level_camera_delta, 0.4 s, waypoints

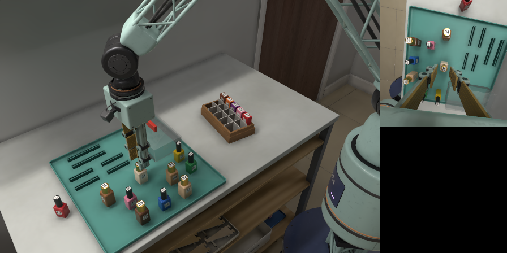R -170 715 714, 0 100 0, -65 0 76, 42. Base. Camera 827, -1 64 77, 100 2 0

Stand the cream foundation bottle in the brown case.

R499523500500501500475 B500500500
